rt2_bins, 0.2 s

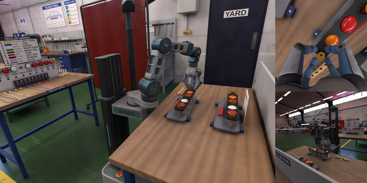R 409 239 108, 0 0 -100, -100 8 0, 39, tips 0 -29 157, 29 0 157, 0 29 157, -29 0 157. Base. Camera 624 -943 524, -48 81 -35, 87 48 -7

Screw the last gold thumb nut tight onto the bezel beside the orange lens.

0 128 128 127 128 127 213 206 128 131 128 124 128 128 128 124 128 132 128 128 128 128 128
